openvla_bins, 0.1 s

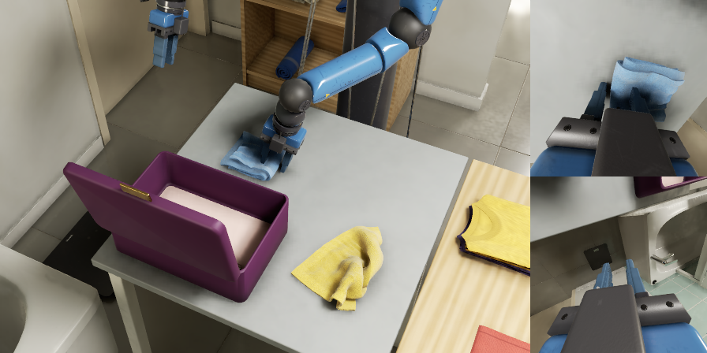R -245 -282 1630, -19 87 46, -46 34 -82, 28. L 24 -37 1665, -20 64 74, -90 -42 12, 43. Base. Camera 1225, 0 -67 -74

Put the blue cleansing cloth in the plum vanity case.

128 128 128 128 128 128 76 127 127 128 128 128 128 98 128 128 128
